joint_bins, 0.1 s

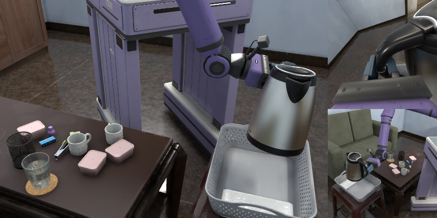R joints 32 76 26 108 101 55 2, 832 8 817, 53 83 -18, 81 -56 -16, 24. Camera 1428 -634 1213, -77 36 -53, 42 91 0

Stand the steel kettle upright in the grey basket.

128 133 128 125 125 130 133 0
